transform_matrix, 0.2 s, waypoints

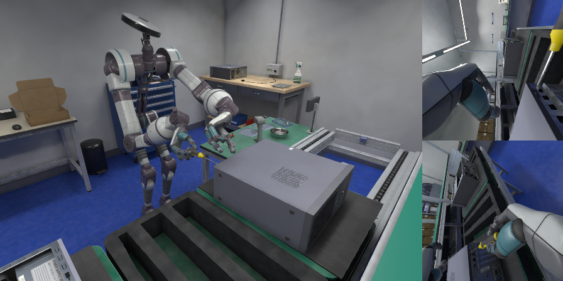R 829 -245 1014, 99 3 -11, -4 -81 -59, 14, tips 21 40 153, 34 73 154, 9 75 154. L 1054 -261 1109, 83 -28 -48, 13 94 -33, 24, tips 21 -27 153, 22 -89 155, 9 -54 93. Base. Camera 1582 -840 1496, -66 63 -41, 69 72 -1
right matrix: 0.103 -0.038 0.994 0.829 -0.588 -0.808 0.030 -0.245 0.802 -0.588 -0.106 1.014; gripper: 0.014; thumb: 0.021 0.040 0.153; index: 0.034 0.073 0.154; middle: 0.009 0.075 0.154
left matrix: -0.538 0.125 0.834 1.054 -0.212 0.937 -0.277 -0.261 -0.816 -0.326 -0.477 1.109; gripper: 0.024; thumb: 0.021 -0.027 0.153; index: 0.022 -0.089 0.155; middle: 0.009 -0.054 0.093
base: 0.000 0.000 0.000

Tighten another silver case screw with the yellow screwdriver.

right matrix: 0.100 -0.032 0.994 0.829 -0.139 -0.990 -0.018 -0.244 0.985 -0.136 -0.104 1.013; gripper: 0.001; thumb: 0.024 0.059 0.147; index: 0.031 0.061 0.150; middle: 0.009 0.068 0.152
left matrix: -0.537 0.126 0.834 1.054 -0.212 0.937 -0.277 -0.261 -0.816 -0.326 -0.477 1.109; thumb: 0.021 -0.028 0.153
